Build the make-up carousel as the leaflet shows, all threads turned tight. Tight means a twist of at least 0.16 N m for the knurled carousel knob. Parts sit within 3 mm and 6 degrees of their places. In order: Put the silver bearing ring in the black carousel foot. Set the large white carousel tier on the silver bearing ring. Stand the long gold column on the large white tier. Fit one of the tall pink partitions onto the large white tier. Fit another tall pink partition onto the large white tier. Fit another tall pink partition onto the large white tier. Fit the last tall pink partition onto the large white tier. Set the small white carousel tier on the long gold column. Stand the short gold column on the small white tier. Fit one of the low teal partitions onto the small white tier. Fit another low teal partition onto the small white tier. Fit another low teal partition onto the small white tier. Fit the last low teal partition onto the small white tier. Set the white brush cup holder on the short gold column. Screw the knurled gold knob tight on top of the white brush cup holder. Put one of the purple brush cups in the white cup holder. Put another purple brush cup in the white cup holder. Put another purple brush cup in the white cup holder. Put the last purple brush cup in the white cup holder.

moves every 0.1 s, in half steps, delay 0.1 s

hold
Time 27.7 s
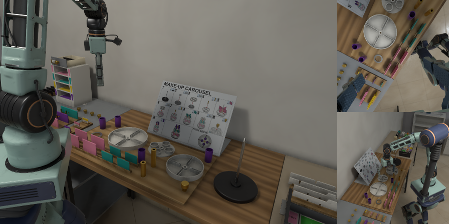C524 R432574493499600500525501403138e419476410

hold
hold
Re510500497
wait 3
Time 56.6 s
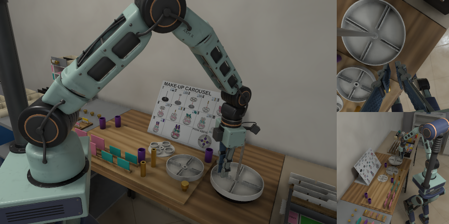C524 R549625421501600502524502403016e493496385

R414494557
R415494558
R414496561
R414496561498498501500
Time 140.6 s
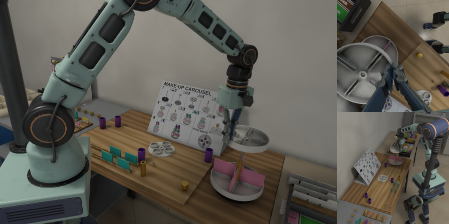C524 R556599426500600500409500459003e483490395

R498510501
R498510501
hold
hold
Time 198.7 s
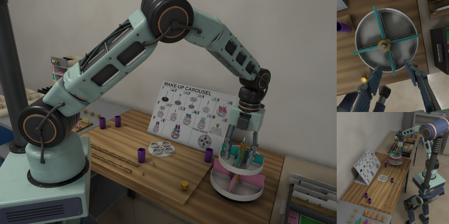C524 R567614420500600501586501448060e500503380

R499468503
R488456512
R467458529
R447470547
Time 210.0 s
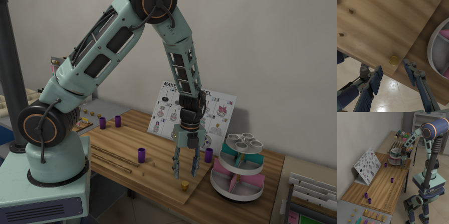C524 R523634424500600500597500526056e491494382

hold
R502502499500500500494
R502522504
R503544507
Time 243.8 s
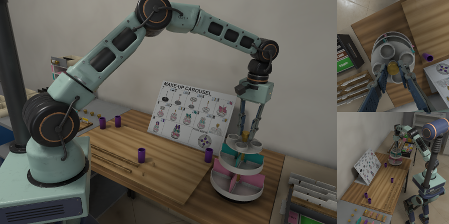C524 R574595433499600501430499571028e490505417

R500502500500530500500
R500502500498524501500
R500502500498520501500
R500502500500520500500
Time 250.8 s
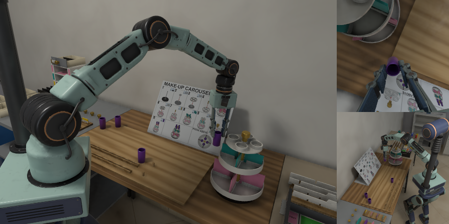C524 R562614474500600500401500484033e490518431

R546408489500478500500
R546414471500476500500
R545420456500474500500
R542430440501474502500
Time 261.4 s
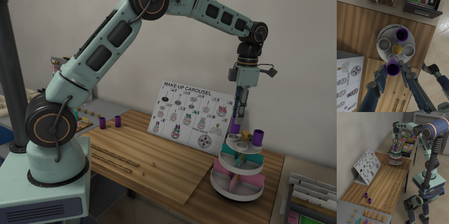C524 R566584439500600501495501400032e487496403

hold
R498512501
R497524499
R498526501
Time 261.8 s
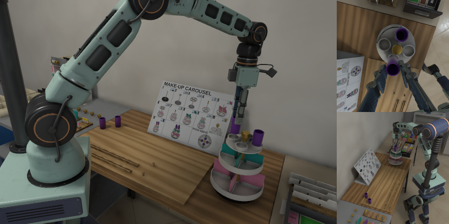C524 R565585439501600501495501400032e487496404

R500520500
R500520500
R500520500
R500512500
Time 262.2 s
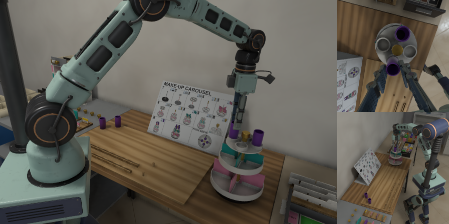C524 R565590439501600501495501400032e488497404

R500504500
hold
hold
R500500500500500500522
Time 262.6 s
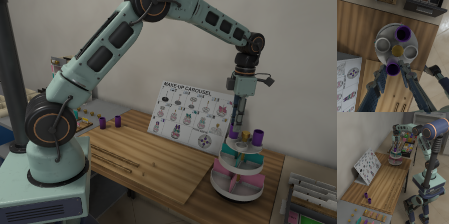C524 R565591439501600501495501400032e488497404

hold
hold
hold
hold
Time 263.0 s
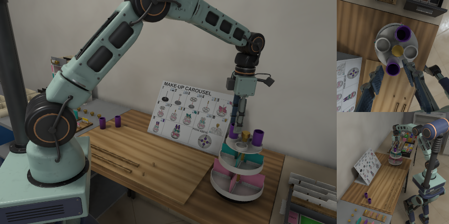C524 R565591439501600501495501400054e488497404

hold
R500486500
R498464501
R486454513500498500500
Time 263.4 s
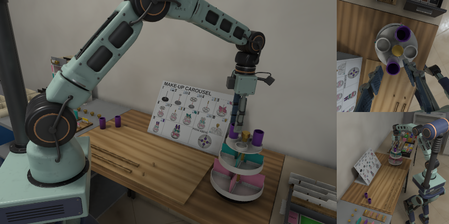C524 R565588439501600501495501400054e487496404

R465460533500494500500
R444482549500492500500
R432506561500492500500
R427524566500490500500
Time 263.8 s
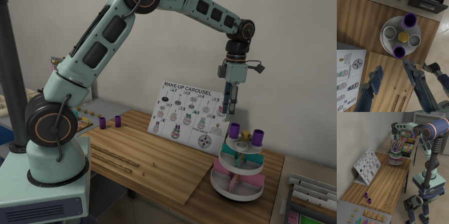C524 R554584448501600501500501400054e480492405

R425528569500490500500
R423526570500490500500
R425526569499490503500
R425528569499490503500
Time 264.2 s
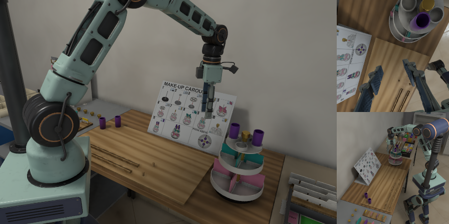C524 R537589463501600501508501400054e474490410

R425528569500490500500
R426526567502490499500
R424526568501490502500
R423528570501490502500
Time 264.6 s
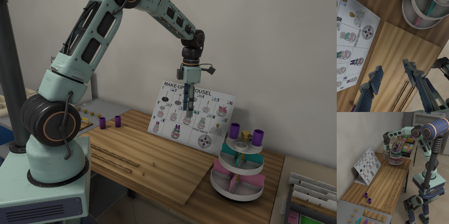C524 R520596478500600500516500401054e469490416

R426528569500492500500
R426526569500492500500
R425526569500490500500
R425526569502490499500
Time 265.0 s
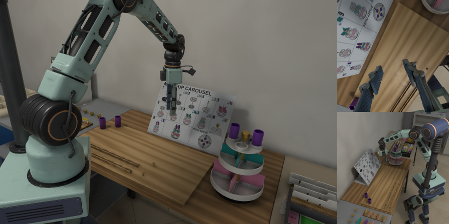C524 R504602493500600500523500403054e465493424

R426528567503490501500
R425528569501490502500
R425526569500490500500
R425526569500490500500
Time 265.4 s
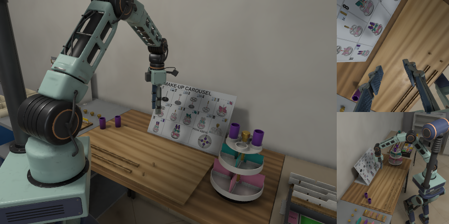C524 R487608508500600500530500405054e461499434

R425526569502490499500
R426528567502492499500
R426526567501492502500
R425526569501490502500
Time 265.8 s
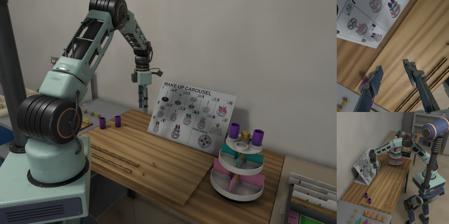C524 R470613523500600500536500407054e455507445

R425528569502490499500
R422528568502490499500
R423528570502490499500
R426530567500490500500
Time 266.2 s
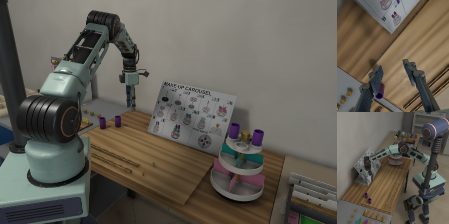C524 R454619538500600500543499410054e447520455

R424534563501490502500
R435534549503492501500
R452532530502494499500
R471522514
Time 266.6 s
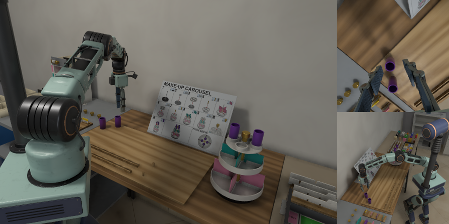C524 R439627548500600499549499413054e440536463

R488510503503498501500
hold
hold
hold
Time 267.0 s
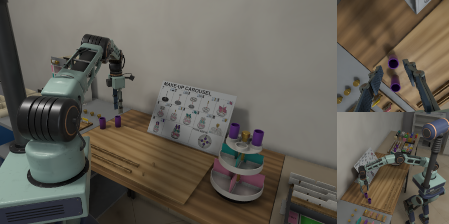C524 R438628548500600500549500413054e439536463

R497526499
R495552498
R495562498
R497550499
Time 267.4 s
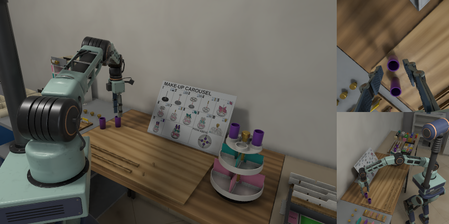C524 R437637548500600500549500413054e439540464

R500528500500500500500
hold
hold
hold
R500500500500500500460
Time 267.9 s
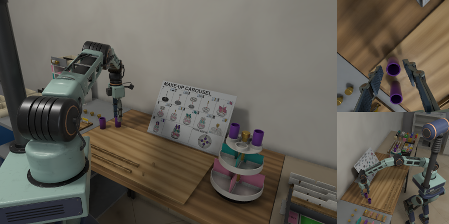C524 R437640548500600500549500413054e439542465

R500500500500500500460
R500500500500500500460
R500500500500500500460
R500500500500500500467
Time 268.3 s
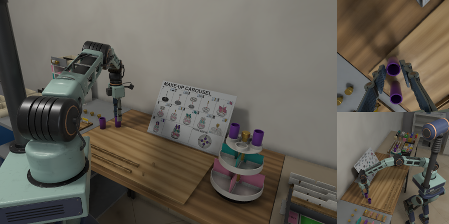C524 R437640548500600500549500413033e439542465

hold
R500496500
R504476498
R510456493
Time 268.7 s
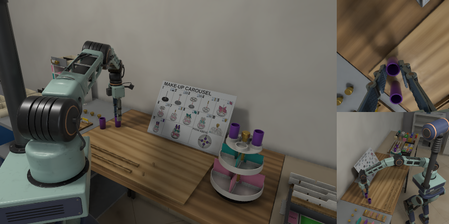C524 R437640548500600500549500413032e439541465

R535452476
R561458460
R578460449
R583460442498502501500
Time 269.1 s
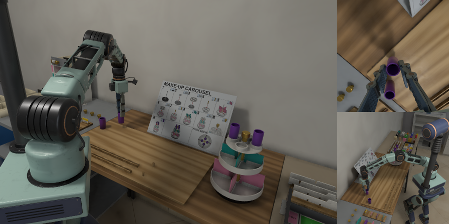C524 R446630542500600501549501413032e446526459

R585460442e551440458
R587460441
R587462441
R584464440
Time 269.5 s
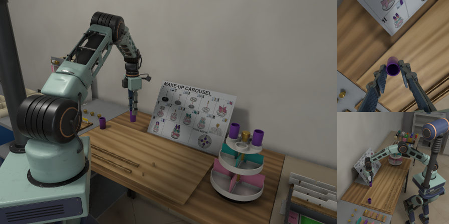C524 R465621530500600501549501413032e456513449

R583464438
R585464437
R584466440500502500500
R586466439
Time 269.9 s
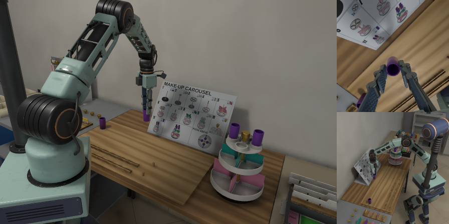C524 R484613516500600501549501413032e464504438

R583466438497502499500
R583468438
R584468440
R585466437
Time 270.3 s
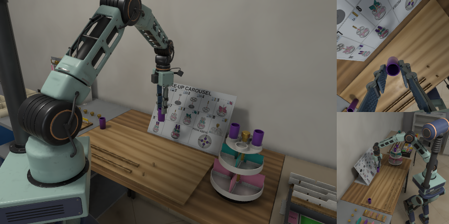C524 R503606503500600500548500412032e470499429

R582466439
R582466439
R583466438500502500500
R583468438
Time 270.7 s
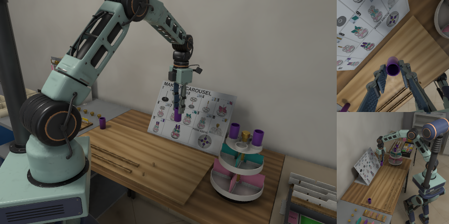C524 R521598489500600500548500412032e475496421

R586466439
R586466439
R585470437
R586472434
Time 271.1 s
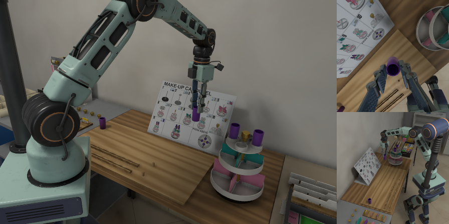C524 R540591476500600501547501412032e482497415

R583474432
R583478432500502500500
R580484431
R581488428
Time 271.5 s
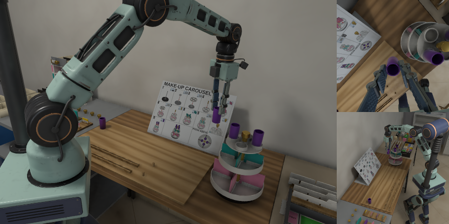C524 R559586461500600501546501411032e490501409

R580490426
R575492429499502498500
R561496442
R543500460
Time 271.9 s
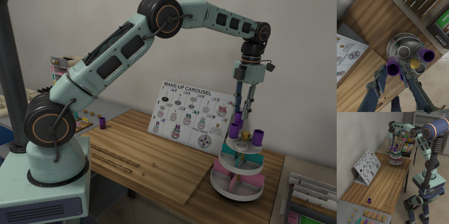C524 R575584446500600501546501411032e498507405

R521500479
hold
R500498500
hold
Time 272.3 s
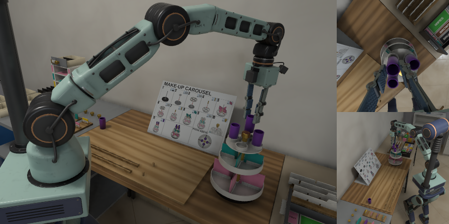C524 R579584442501600501546500411032e500509404

R500502500
R499514503
R499524503
R499526503
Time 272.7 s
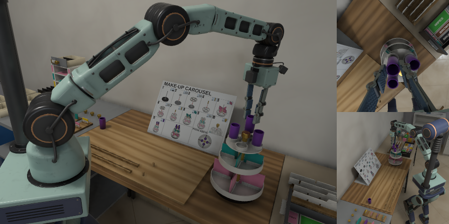C524 R579585442500600501546500411032e500509404

R500520500502500499500
R500518500
R500518500
R500512500
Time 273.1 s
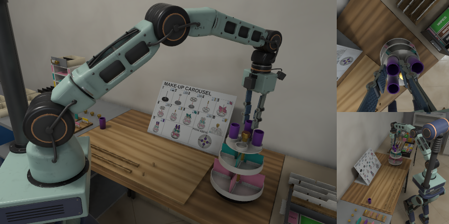C524 R579590442501600501546501411032e500509404

hold
R500502500
hold
hold
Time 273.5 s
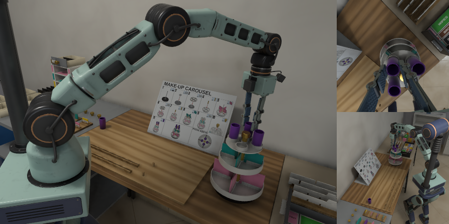C524 R579591442501600501546501411032e500509404

hold
hold
hold
hold
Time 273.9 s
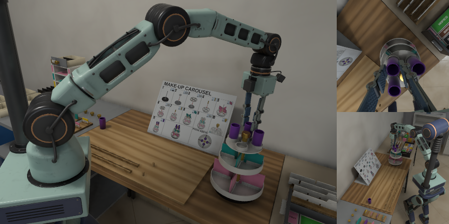C524 R579591442501600501546501411032e500509404

hold
hold
hold
hold
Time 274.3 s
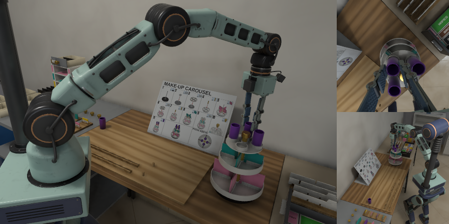C524 R579591442501600501546501411032e500509404

hold
hold
hold
hold
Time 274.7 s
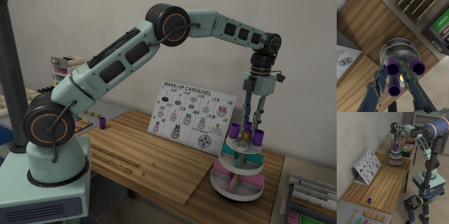C524 R579591442501600501546501411032e500509404

hold
hold
hold
hold
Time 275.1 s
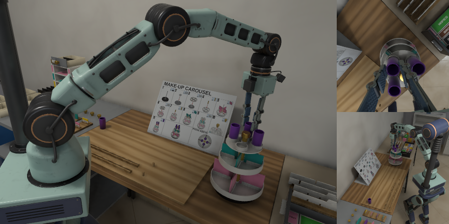C524 R579591442501600501546501411032e500509404

hold
R500500500500500500513
hold
hold
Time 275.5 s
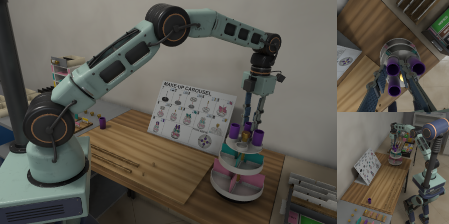C524 R579591442501600501546501411038e500509404

hold
R500492500
R498470501
R487454504
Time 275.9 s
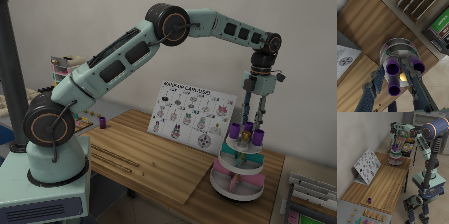C524 R579590442501600501546501411046e500509404

R459458517
R434468529
R416470538
R408470540
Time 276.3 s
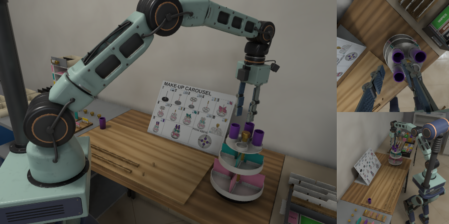C524 R569582447501600501546501411046e490498404

R407472538498498501500
R406476540
R406482545
R405488548
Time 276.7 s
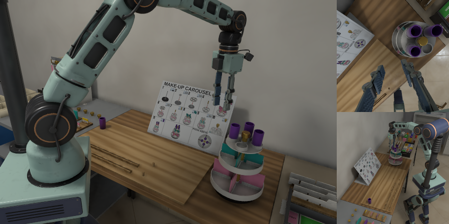C524 R548576455501600501546500411046e476489404

R406496549
R409506550
R409516555501498502500
R413524555
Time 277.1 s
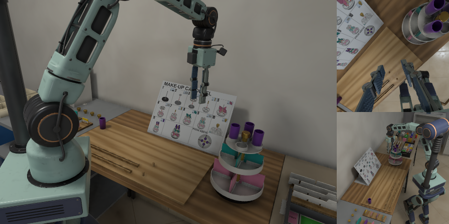C524 R528576466501600500546500411046e467484405

R414530557
R417536558
R419538557
R420540556
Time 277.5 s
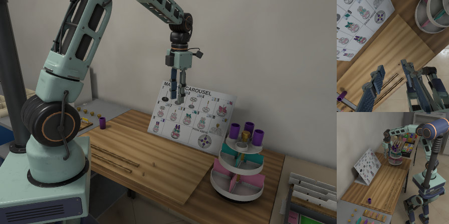C524 R509583478501600500547500412046e462484409

R420540556
R419540559500498500500
R419538557
R419538557
